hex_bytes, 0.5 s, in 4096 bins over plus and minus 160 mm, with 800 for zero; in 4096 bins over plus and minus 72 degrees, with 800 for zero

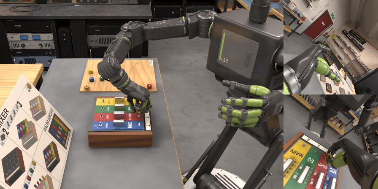R 0 675 907, 0 100 1, 100 0 1, 18, tips 15 31 124, 24 63 125, 6 63 125, -10 43 56, -22 42 51. L 201 363 557, -96 -9 28, 26 13 96, 96, tips 15 12 123, 21 -106 124, 4 -106 125, -13 -107 122, -28 -104 102. Base. Camera 782, 1 55 83, 100 -2 0

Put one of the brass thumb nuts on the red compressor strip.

8007FC865800800800F95800800800800800800800800800800800800800800800800800800800800800000800800800800800800800800800800800800800800800800800800
